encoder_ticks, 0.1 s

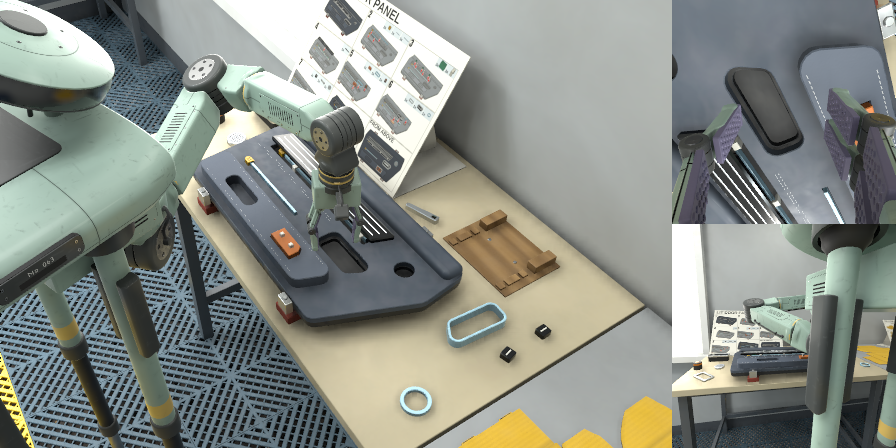R joints -26 103 69 124 66 100 32, 506 -226 960, 0 1 -100, -72 70 1, 66. Torso joints 619. Base. Camera -243 -817 1903, 57 45 -69, 62 -79 0
1753,3224,2830,3460,2803,3186,2408,66,619,0,0,2048

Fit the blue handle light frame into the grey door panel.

1864,3245,2882,3354,2835,3169,2587,66,619,0,0,2048
